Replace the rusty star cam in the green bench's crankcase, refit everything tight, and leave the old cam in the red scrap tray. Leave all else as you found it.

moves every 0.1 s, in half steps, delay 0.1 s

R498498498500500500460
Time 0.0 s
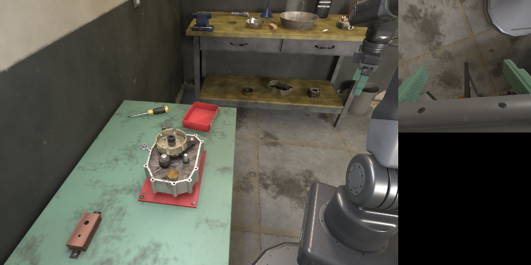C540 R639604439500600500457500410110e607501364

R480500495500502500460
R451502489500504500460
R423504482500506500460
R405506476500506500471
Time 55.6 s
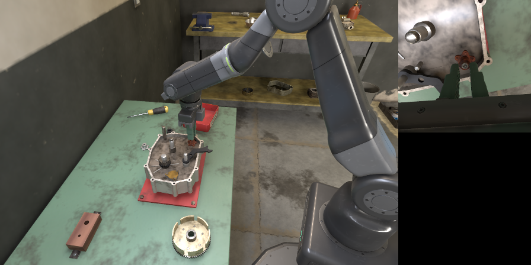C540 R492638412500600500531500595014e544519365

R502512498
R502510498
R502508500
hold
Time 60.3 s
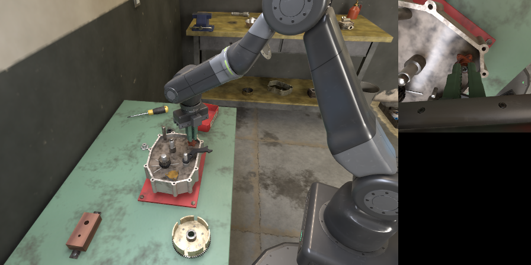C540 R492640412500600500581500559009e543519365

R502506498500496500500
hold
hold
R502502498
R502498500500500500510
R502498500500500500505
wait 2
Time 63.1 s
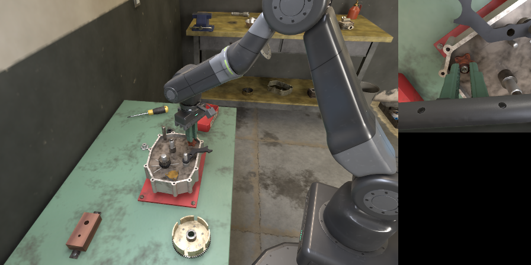C540 R492640412500600500418500443014e543519365

R502498500500606500500
R502498500500606500500
R502498498500606500500
R500498498500606500500
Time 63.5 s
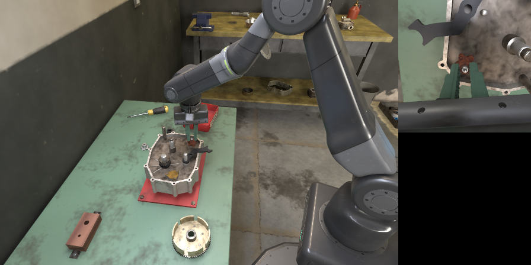C540 R492640412500600500401500511014e543519365

R500500498500606500500
R502500500500606500500
R502502500502606500500
R502502498502606500500
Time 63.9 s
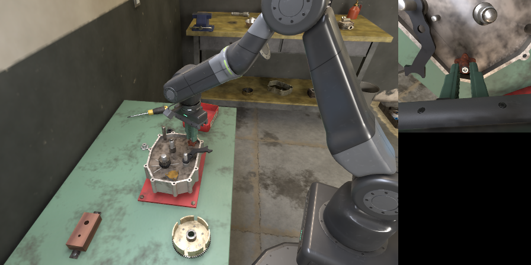C540 R492640412500600500440501580014e543519365

R502502498500606500500
R502502500500606502500
R502504500500598500500
R502504498500560500500
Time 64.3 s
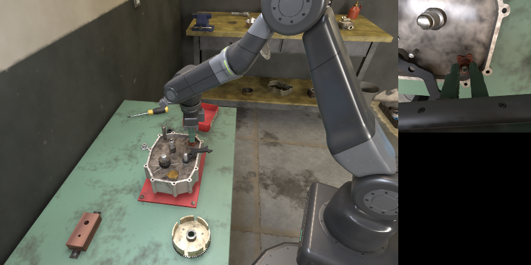C540 R492640412500600500524500597014e543519365

R500504498500520500486
hold
hold
R502504498
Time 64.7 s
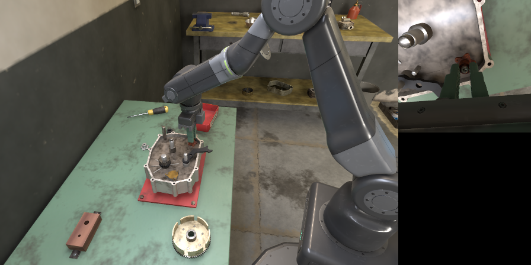C540 R492640412500600500533500594010e543520365

hold
hold
R502504498500456500500
R502504498500412500500
R502504498500396500500
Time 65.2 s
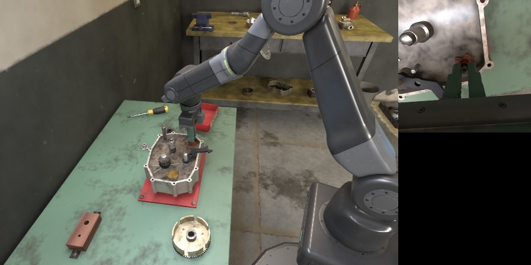C540 R492640412500600500511500599009e543520365

R502504498500394500500
R502504498500394500500
R502504498500394500500
R502504498500394500500
